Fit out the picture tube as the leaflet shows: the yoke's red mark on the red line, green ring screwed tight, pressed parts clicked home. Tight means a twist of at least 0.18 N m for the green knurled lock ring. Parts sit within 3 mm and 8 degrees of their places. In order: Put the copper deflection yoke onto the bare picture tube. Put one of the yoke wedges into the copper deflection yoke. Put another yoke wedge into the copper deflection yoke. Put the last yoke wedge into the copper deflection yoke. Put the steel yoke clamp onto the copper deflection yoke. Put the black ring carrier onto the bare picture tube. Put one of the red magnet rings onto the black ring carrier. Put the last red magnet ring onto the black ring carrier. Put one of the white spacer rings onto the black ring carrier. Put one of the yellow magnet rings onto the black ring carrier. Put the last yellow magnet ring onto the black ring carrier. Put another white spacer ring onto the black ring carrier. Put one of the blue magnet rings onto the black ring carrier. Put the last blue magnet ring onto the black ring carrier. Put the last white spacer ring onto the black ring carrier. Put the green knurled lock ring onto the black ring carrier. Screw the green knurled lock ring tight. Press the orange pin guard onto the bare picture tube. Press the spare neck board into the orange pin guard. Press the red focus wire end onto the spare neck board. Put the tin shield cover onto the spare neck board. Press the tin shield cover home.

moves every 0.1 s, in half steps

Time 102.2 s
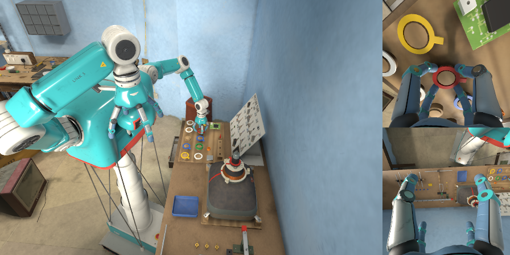C539 R469594372500600500581500559126t500427623i572500623m500572623r428500623e410574346 L521762565499600500599501516047t500530623i530500623m500470623r470500623e487650593

hold
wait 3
L500500500
hold
hold
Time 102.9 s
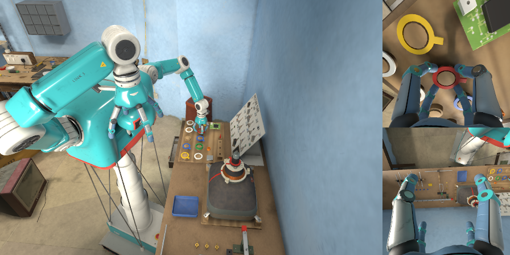C539 R469594372500600500581500559126t500427623i572500623m500572623r428500623e410574346 L521762565499600500599501516047t500530623i530500623m500470623r470500623e487651593

L500476500500504500500
L499448498499510498500
L502420491497524497500
L505402478497538497500
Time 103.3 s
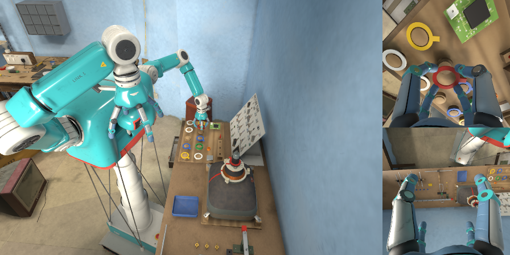C539 R469594372500600500581500559126t500427623i572500623m500572623r428500623e410574346 L521749564501600499600499502047t500530623i530500623m500470623r470500623e487642595

L514404445497544497500
L521418414497546495500
L527426400497548495500
L527430398497546495500e530500482
